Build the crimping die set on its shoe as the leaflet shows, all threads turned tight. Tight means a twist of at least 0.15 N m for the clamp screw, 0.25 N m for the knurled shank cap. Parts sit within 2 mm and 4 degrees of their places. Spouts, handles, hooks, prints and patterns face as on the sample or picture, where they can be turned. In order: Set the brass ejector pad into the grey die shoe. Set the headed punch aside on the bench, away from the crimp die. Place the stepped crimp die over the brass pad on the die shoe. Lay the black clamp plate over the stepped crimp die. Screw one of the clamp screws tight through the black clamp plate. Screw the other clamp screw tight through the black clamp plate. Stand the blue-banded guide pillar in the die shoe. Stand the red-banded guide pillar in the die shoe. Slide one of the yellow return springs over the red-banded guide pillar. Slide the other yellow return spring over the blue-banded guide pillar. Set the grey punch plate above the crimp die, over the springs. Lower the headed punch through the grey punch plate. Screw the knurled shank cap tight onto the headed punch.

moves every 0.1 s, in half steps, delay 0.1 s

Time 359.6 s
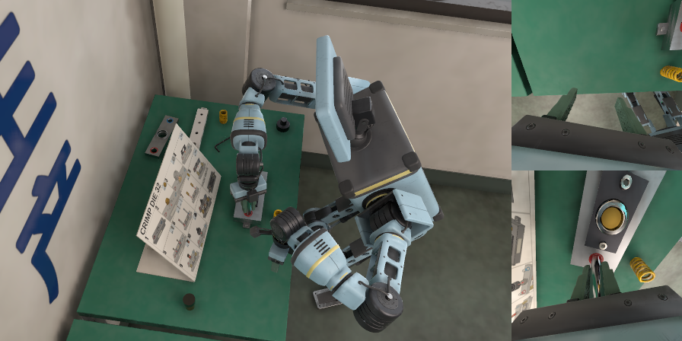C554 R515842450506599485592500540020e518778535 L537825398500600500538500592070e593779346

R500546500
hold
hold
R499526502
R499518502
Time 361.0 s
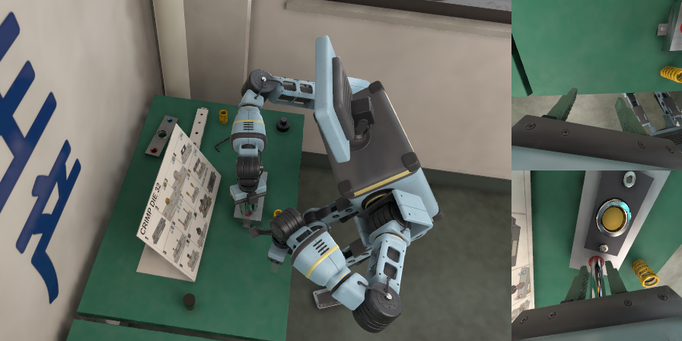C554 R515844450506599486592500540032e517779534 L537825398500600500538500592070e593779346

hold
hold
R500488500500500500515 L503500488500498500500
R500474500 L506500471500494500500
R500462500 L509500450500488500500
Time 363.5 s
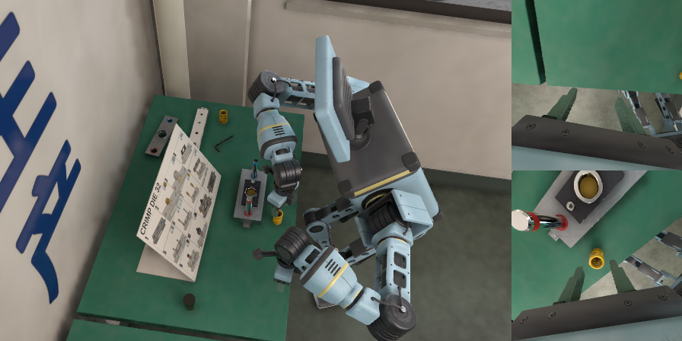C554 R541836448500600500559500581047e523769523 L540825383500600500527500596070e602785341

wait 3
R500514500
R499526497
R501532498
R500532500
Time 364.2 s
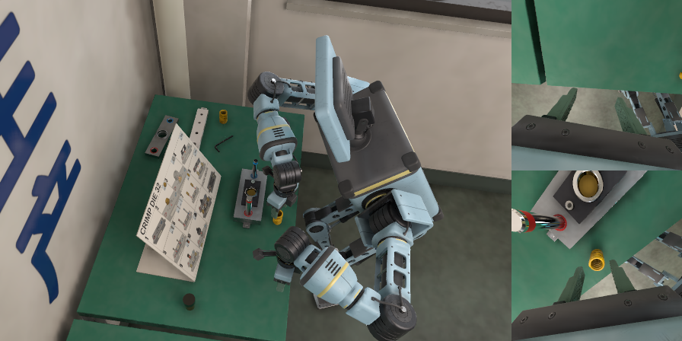C554 R540839448500600500559500581047e523771522 L540825383500600500527500596070e603785341

R500530500
R500528500
R500526500
R500522500
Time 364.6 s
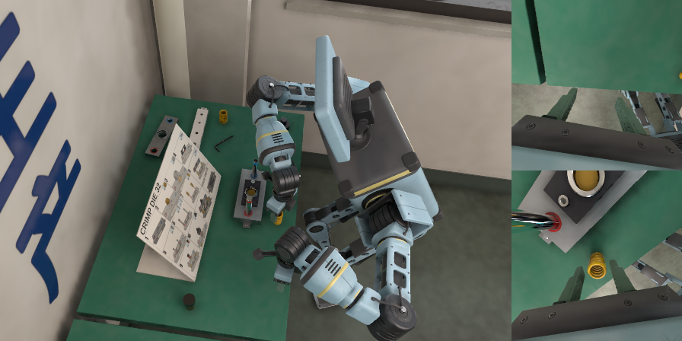C554 R541846448500600500559500581047e522774521 L540825383500600500527500596070e603785341

R500514500
hold
hold
hold
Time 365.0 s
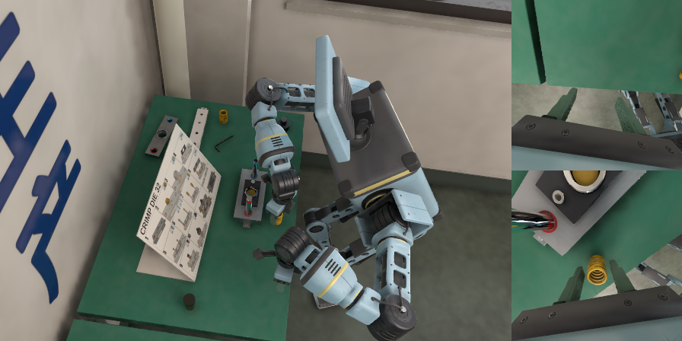C554 R541848448500600500559500581047e522775521 L540825383500600500527500596070e603785341

R500500500500500500460
R500500500500500500460
R500500500500500500460
R500500500500500500469
hold
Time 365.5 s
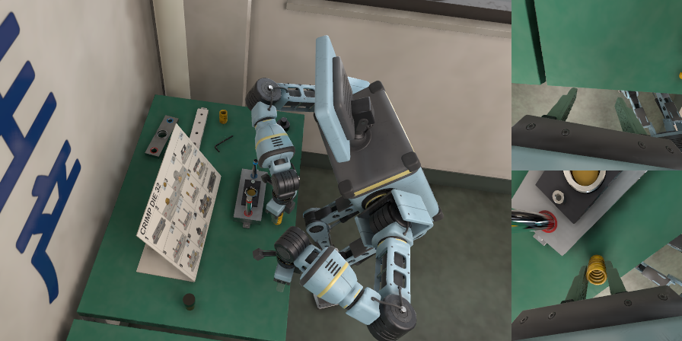C554 R541848448500600500559500581031e522775521 L540825383500600500527500596070e603785341

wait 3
R499484502
R496466502500502500500
R484446511500512500500
R470428519500522500500
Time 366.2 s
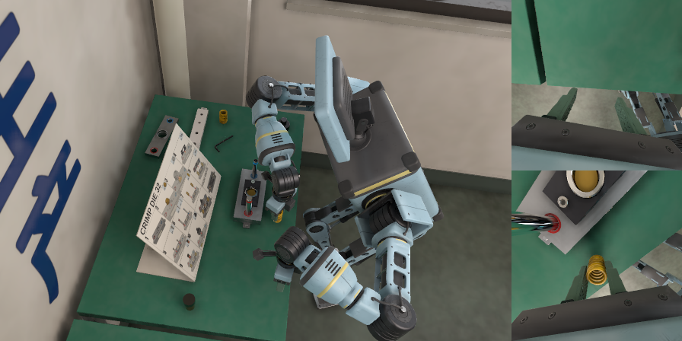C554 R539842449500600500562500578031e522772523 L540825383500600500527500596070e603785341

R458416526500530500500
R454410530500532500500
R453406528500534500500
R454410519500534500500
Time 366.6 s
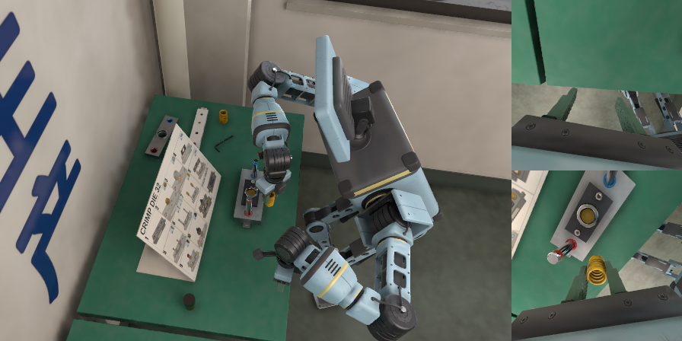C554 R529822455500600500579500561031e524763532 L540825384500600500527500596070e603785341

R450426502500530500500
R445446486500528500500
R449474476500522500500
R457498474500514500500
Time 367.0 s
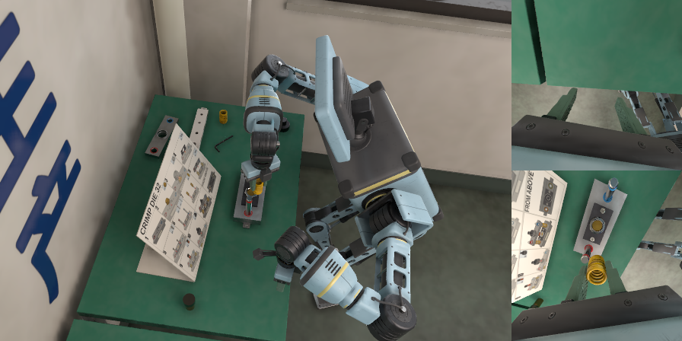C554 R518810453500600500590500544031e526760530 L540825383500600500527500596070e602785341

R473516483500508500500
R490522494
R498516499
hold
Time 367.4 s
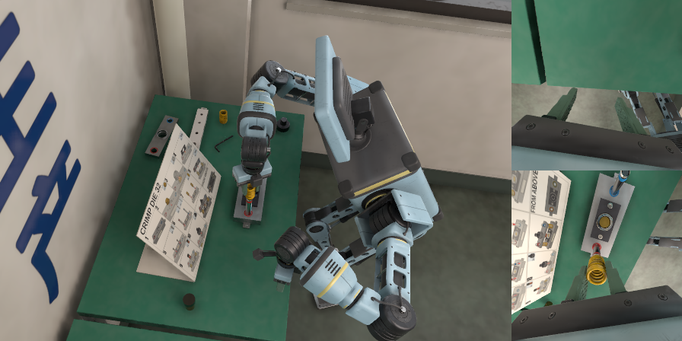C554 R515814451500600500591500540031e526762527 L540825383500600500527500596070e602785341

hold
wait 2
R500510500502500501500
R500520500
R501526498503500499500
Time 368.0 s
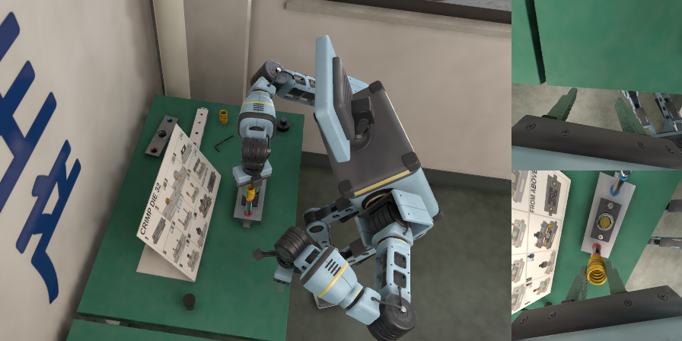C554 R515815451500600500591500540031e525763527 L540825383500600500527500596070e603785341

R498528499
R500538500
R500548500
R500556500e493516500
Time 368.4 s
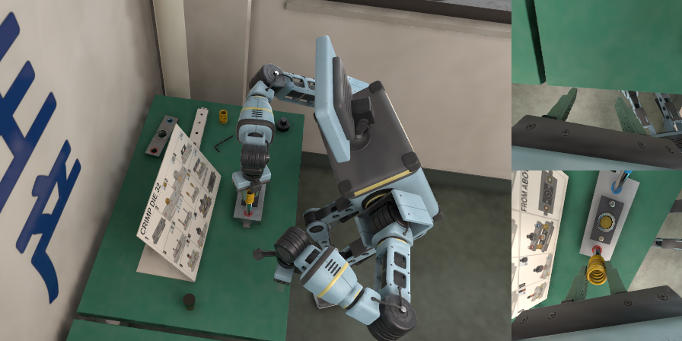C554 R515823451500600501591499541031e524767526 L540825383500600500527500596070e603785341

R500556500
R500554500
R500550500
R500540500
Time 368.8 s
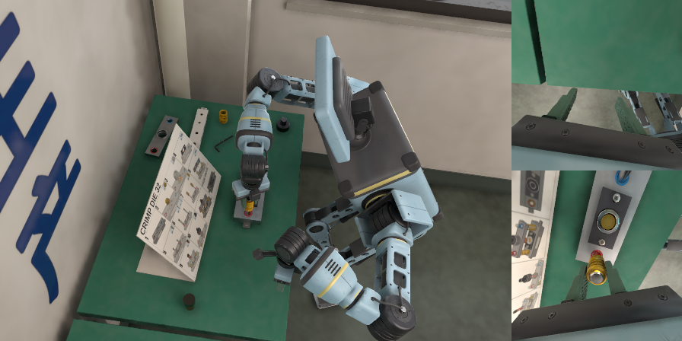C554 R515835451500600501591499540031e522771526 L540825383500600500527500596070e603785341

R500526500
R500516500
R500514500
hold
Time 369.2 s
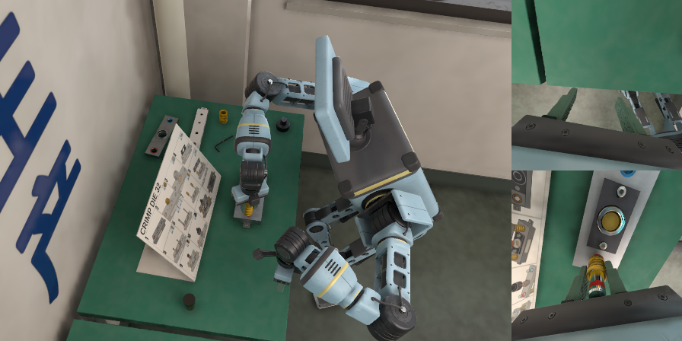C554 R515841451500600501592499540031e521773526 L540825383500600500527500596070e602785341

hold
hold
R502504501500500500513
hold
hold
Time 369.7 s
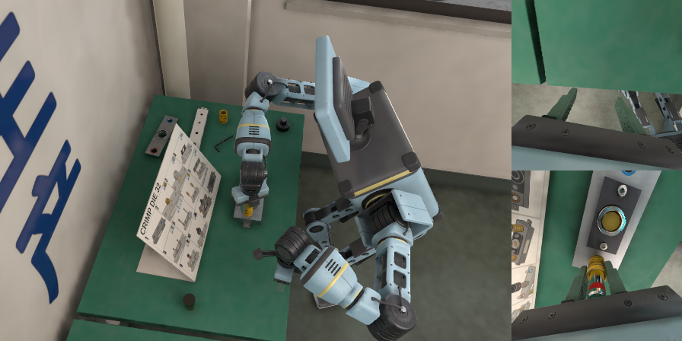C554 R515841451500600501592500540038e521773526 L540825383500600500527500596070e602785341

hold
hold
hold
R498486499
R500472500
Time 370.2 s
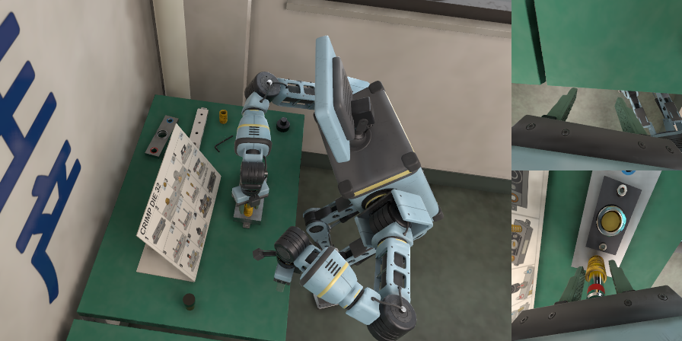C554 R515840451500600501592499540044e521773526 L540825383500600500527500596070e602785341

R500458500
R500450500
R500446500
R500448500
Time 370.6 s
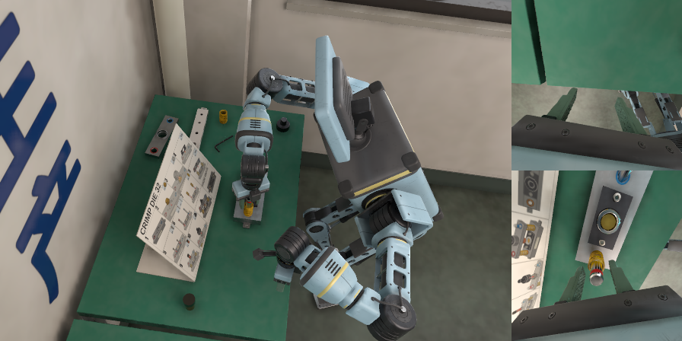C554 R515830451500600501592500540044e523768527 L540825383500600500527500596070e602785341

R498454503
R496462511500502500500
R489476531500506500500
R481492551500510500500
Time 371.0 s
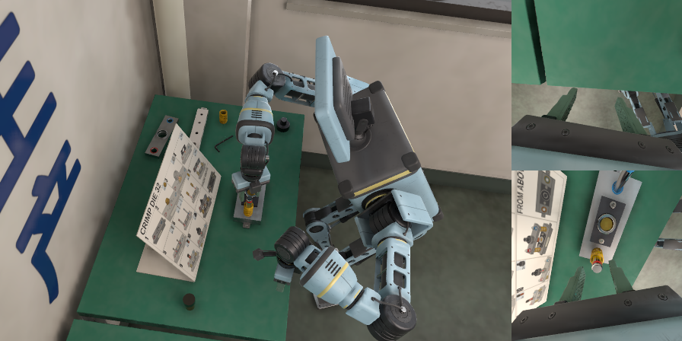C554 R514822454500600501592500539044e524765530 L540825383500600500527500596070e602785341

R473506572500516500500
R467512590500518500500
R466512599500520500500
R467512601500520500500
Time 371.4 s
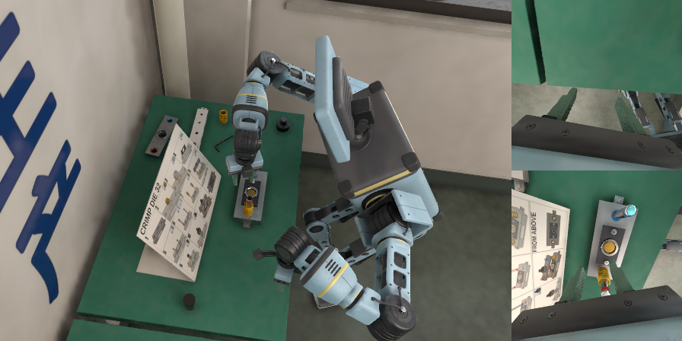C554 R507824472500600501597500526044e522765547 L540825383500600500527500596070e603785341

R469510603500520500500
R469510603500522500500e515502588
R471508602501522498500
R476508602501520498500
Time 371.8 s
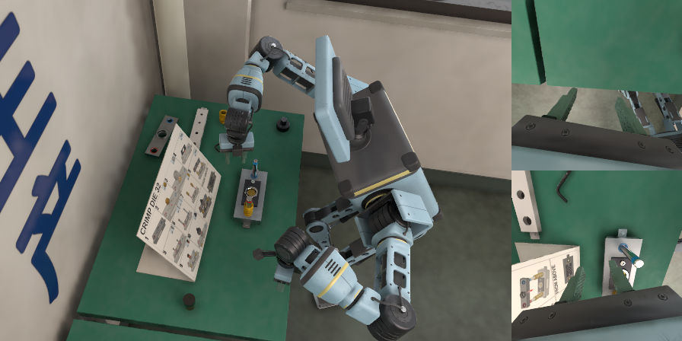C554 R500826494500600500599500510044e525766567 L540825383500600500527500596070e603785341

R477508605500520500500
R477508605500522500500
R479508604500522500500
R479508604502522501500
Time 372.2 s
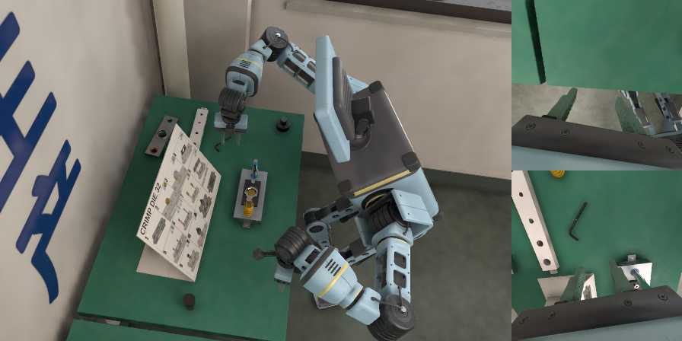C554 R495828517500600500600500494044e531771586 L540825383500600500527500596070e603785341

R481508605502522501500e540516566
R481508605500520500500e538530565
R481506605500520500500e536542561
R479506604500522500500
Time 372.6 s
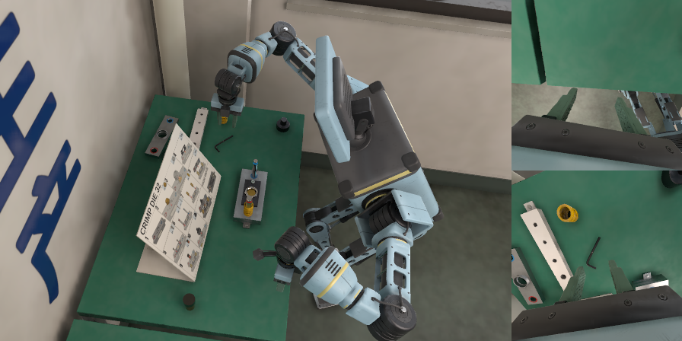C554 R491829540500600500598500478044e540778600 L540825383500600500527500596070e603785341

R481506598500520500500
R484506588503518499500
R489512568503514499500
R492518544500508500500
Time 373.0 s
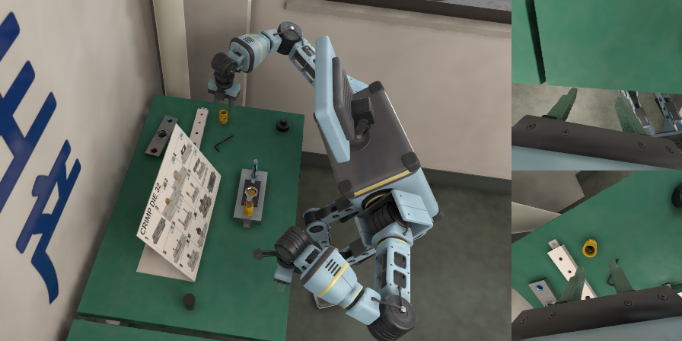C554 R488831559500600500594500465044e546783608 L540825383500600500527500596070e603786341

R495526520
R498528508
R499518502
hold
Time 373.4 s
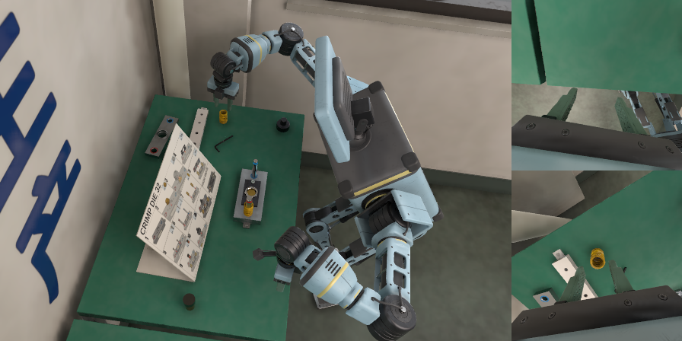C554 R487836562500600500593500464044e548786610 L540825383500600500527500596070e602786341

hold
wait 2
R501512498
R504524498
R503530499
